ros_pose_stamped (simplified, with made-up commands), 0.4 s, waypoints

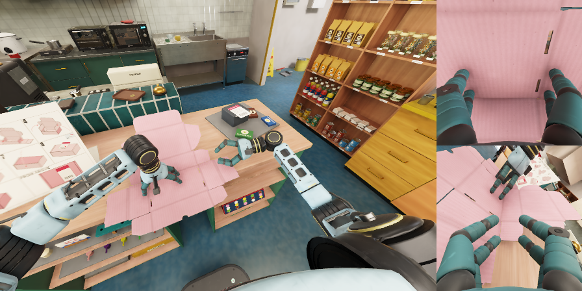R 501 -168 932, 22 94 -25, 64 6 77, 28, tips 19 -23 131, 19 22 131, -19 22 131, -19 -22 131. L 486 80 877, 14 1 -99, -4 100 0, 112, tips 20 66 131, 19 -67 130, -19 -66 131, -19 66 131. Base. Head -20 45. Camera 129 -29 1387, 66 -24 -71, -34 -94 0
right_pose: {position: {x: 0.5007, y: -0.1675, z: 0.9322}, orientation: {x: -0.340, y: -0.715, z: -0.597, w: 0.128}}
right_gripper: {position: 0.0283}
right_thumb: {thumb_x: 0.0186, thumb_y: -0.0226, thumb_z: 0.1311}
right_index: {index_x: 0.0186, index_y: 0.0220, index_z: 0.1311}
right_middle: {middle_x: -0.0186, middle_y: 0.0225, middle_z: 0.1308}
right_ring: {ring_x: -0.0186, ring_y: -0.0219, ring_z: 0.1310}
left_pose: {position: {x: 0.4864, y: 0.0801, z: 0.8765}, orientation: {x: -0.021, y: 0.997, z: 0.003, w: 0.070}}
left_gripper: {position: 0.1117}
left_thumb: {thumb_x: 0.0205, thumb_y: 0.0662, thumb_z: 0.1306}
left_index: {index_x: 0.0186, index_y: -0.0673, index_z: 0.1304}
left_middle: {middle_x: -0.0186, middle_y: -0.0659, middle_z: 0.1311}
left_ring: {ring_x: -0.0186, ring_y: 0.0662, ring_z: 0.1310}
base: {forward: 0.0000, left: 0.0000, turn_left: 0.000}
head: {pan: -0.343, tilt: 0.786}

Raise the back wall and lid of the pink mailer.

right_pose: {position: {x: 0.4172, y: -0.1623, z: 0.9202}, orientation: {x: -0.223, y: -0.789, z: -0.573, w: 0.011}}
right_gripper: {position: 0.0289}
right_thumb: {thumb_x: 0.0186, thumb_y: -0.0230, thumb_z: 0.1314}
right_index: {index_x: 0.0186, index_y: 0.0224, index_z: 0.1312}
right_middle: {middle_x: -0.0186, middle_y: 0.0228, middle_z: 0.1309}
right_ring: {ring_x: -0.0186, ring_y: -0.0223, ring_z: 0.1311}
left_pose: {position: {x: 0.4865, y: 0.0794, z: 0.8686}, orientation: {x: -0.025, y: 1.000, z: -0.001, w: 0.000}}
left_gripper: {position: 0.1014}
left_thumb: {thumb_x: 0.0223, thumb_y: 0.0632, thumb_z: 0.1316}
left_index: {index_x: 0.0186, index_y: -0.0591, index_z: 0.1332}
left_middle: {middle_x: -0.0186, middle_y: -0.0661, middle_z: 0.1310}
left_ring: {ring_x: -0.0186, ring_y: 0.0661, ring_z: 0.1311}
base: {forward: 0.0000, left: -0.0002, turn_left: 0.000}
